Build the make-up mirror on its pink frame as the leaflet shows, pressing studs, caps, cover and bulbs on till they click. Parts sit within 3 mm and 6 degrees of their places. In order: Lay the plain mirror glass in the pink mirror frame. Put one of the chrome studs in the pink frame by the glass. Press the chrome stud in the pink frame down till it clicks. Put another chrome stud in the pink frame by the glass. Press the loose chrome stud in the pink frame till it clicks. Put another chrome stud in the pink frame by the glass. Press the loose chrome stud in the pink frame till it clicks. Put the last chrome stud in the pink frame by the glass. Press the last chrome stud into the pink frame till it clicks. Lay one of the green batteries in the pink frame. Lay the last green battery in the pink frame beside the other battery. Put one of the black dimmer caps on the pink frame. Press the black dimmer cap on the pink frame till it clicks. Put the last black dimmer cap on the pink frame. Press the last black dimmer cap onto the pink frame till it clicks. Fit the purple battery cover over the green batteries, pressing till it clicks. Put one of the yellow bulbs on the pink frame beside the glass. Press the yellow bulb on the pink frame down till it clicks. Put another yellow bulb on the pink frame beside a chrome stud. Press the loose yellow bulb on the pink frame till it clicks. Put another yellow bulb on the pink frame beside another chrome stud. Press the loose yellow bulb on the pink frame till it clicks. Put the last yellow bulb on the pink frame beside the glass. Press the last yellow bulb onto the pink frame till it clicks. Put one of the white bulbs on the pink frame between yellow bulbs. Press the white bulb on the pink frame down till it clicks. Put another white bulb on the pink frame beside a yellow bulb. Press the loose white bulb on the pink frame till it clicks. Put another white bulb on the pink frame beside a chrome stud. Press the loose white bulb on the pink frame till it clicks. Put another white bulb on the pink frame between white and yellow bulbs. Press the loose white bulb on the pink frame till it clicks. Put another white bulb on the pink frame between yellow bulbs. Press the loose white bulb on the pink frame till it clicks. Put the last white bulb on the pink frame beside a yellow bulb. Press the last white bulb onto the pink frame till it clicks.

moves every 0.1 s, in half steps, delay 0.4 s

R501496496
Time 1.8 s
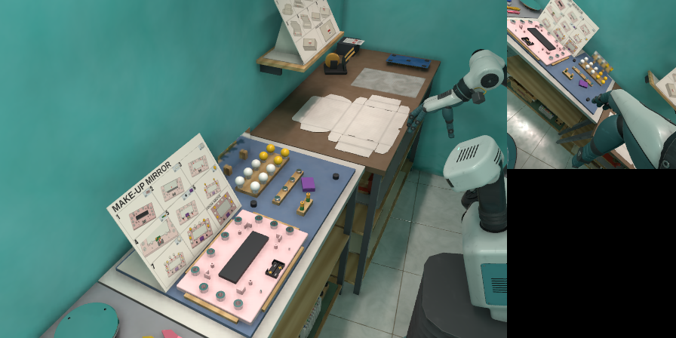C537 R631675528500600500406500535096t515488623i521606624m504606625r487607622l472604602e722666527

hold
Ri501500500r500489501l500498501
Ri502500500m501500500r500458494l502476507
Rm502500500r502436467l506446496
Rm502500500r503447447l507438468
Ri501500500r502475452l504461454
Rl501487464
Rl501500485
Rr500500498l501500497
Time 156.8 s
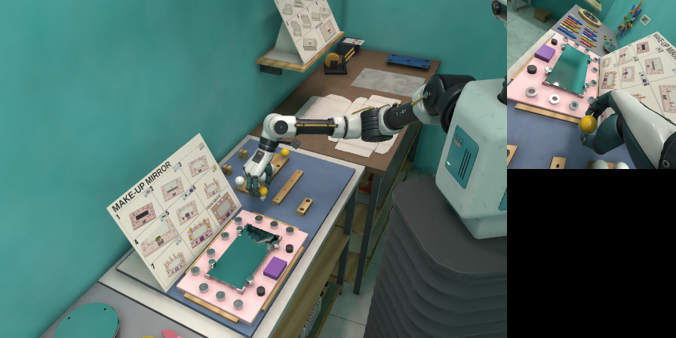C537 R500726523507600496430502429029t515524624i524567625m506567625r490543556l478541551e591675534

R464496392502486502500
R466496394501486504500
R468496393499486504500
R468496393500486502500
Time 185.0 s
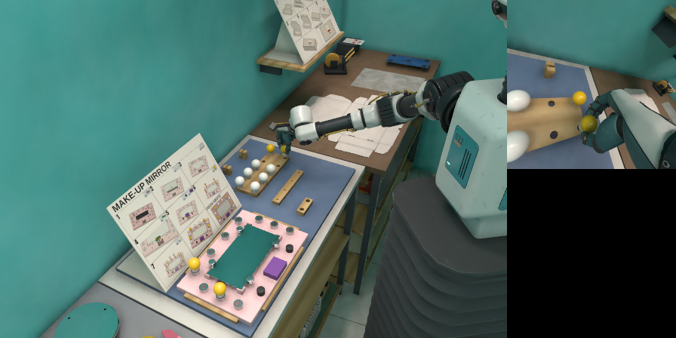C537 R525735599500600501465500594029t515525624i524568625m507570625r490540562l479539556e608664546

R464488396498490500500
R457492399498490500500
R451494400500490502500r499501499l500501499
R445498401500490502500
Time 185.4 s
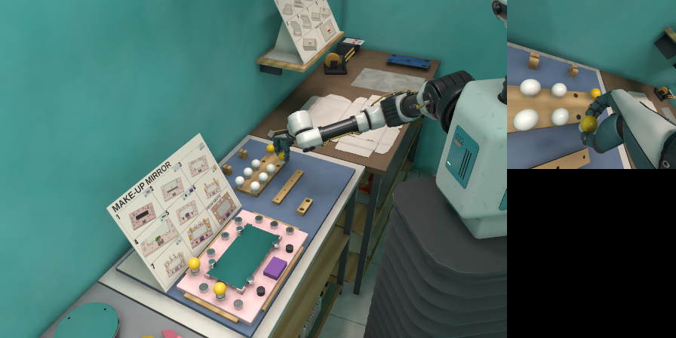C537 R521730578503600502459500591028t515525624i524568625m507569625r490540559l479539553e610666545

R442500402500490502500
R442500404498488502500r500502499l500501499
R441500406498488502500
R441500406500490502500
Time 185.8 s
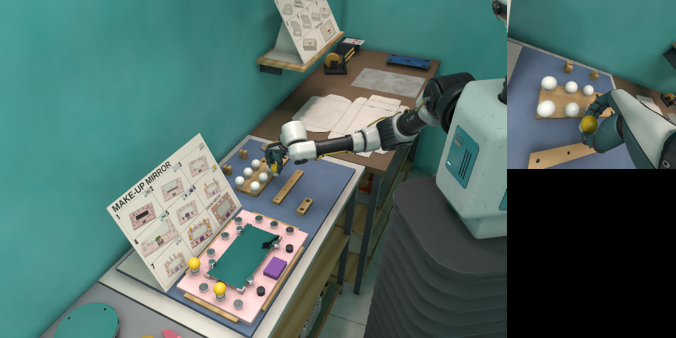C537 R513728557503600501452501588028t515525624i524568626m506569625r490541557l479540552e605681531

R441500406500490502500
R441500406500490502500
R444500413500490502500
R449500422500490502500
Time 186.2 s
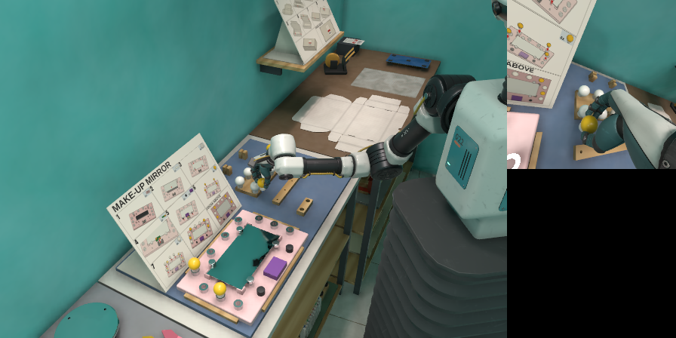C537 R500729537502600500445501584028t515525624i524568626m506569625r490543556l478542551e593692510

R460498438500492502500
R473498457500494502500
R486498473
R496500489
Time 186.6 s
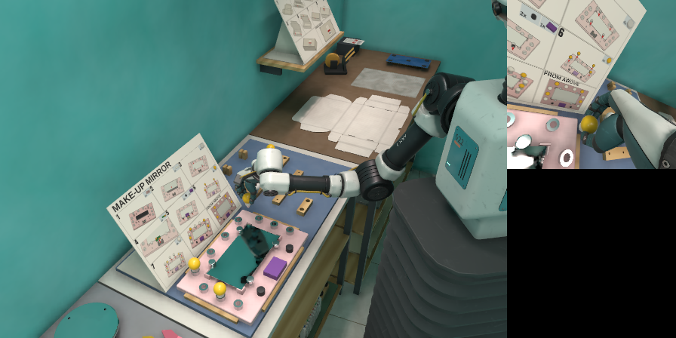C537 R488730518501600500439501580028t515525624i524568626m506569625r490543556l478542551e582694491

R501500496
hold
hold
hold
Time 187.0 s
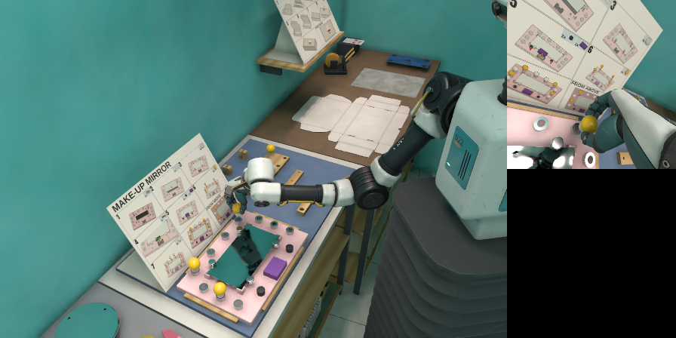C537 R481730508500600500436500577028t515525624i524568626m506569625r490543556l478542551e577692483

hold
hold
hold
R504496501
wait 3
R500498498
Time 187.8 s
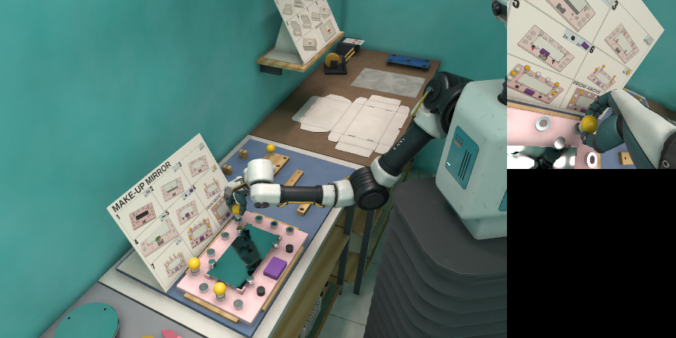C537 R481731508500600500436500577028t515525624i524568626m506569625r490543556l478542551e577692483

R501500496
R501502496
R500504498
R500506498
R502508498
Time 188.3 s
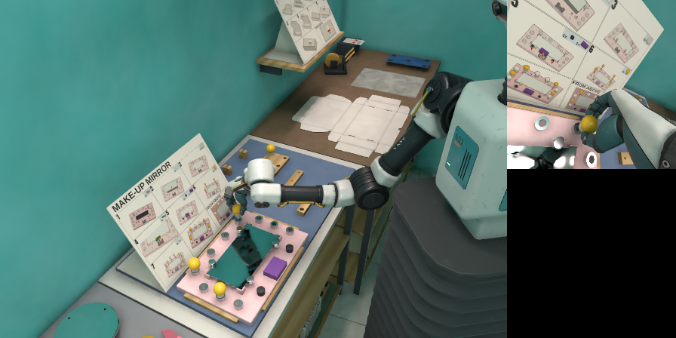C537 R481731508500600500436500577028t515525624i524568626m506569625r490543556l478542551e577692483

R502508498
R502508498
R502506498
hold
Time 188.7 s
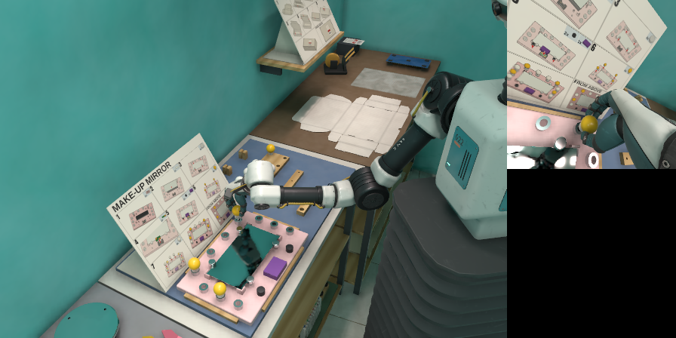C537 R481732508500600500436500577028t515525624i524568626m506569625r490543556l478542551e577692483

Ri499494498m500492497
Rt499509498i500494498
hold
hold
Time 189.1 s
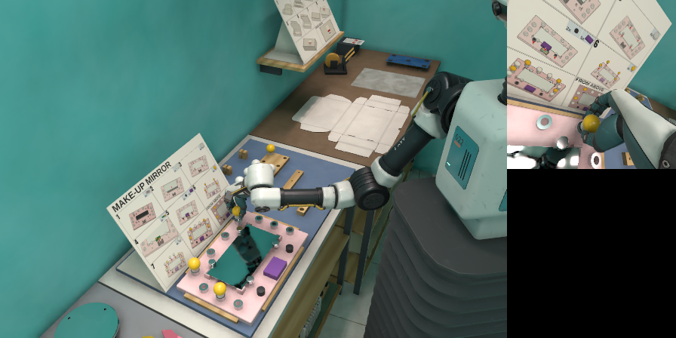C537 R481735508500600500436500577021t515530624i523565625m506567625r490543556l478542551e577693483

R502494498t500511497
hold
R502494498
hold
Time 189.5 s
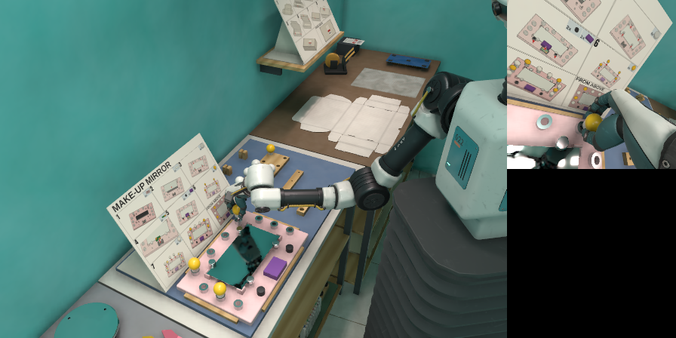C537 R481735508500600500436500577019t515530624i524563624m506566624r490543556l478542551e577693483

hold
hold
R500496498
R501498496
R501502496
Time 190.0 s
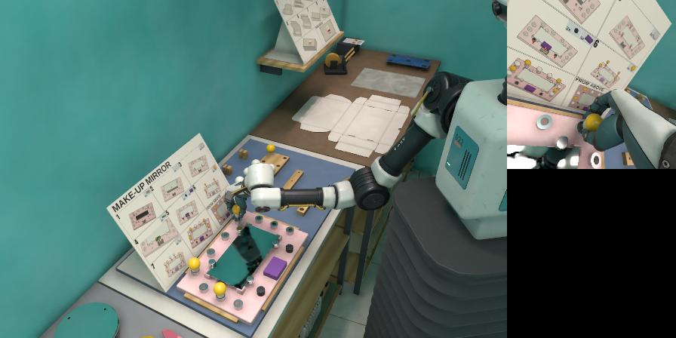C537 R481734508500600500436500577019t515530624i524562624m506566624r490543556l478542551e577693483

R503506496
R502508498
R502508498
R502508498
R502508498
R500506498i499497500m500494499
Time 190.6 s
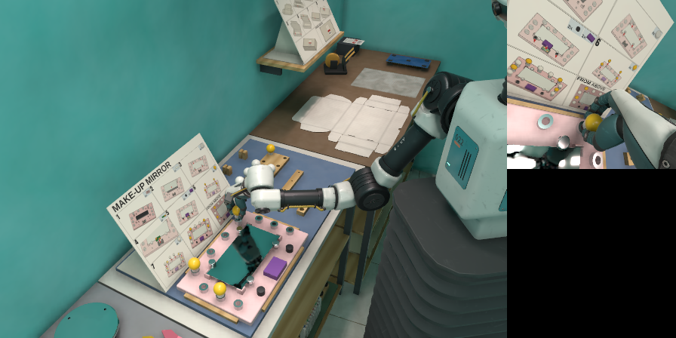C537 R481736508500600500436500577019t515530624i524562624m506566624r490543556l478542551e577693482

hold
Ri499496499
Rm500494498
hold
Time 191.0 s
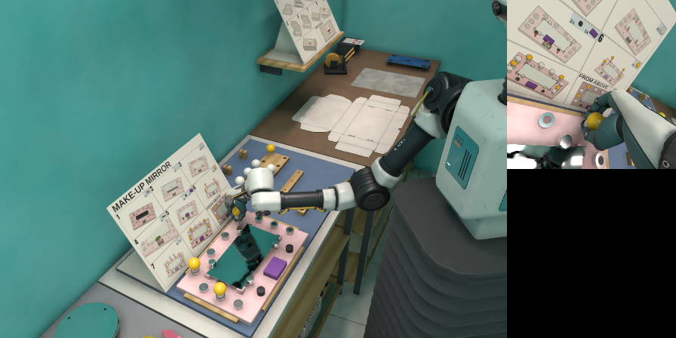C537 R481738508500600500436500577014t515533623i524561624m506564624r490543556l478542551e577693482

hold
R502490498
R502484498
R502482498
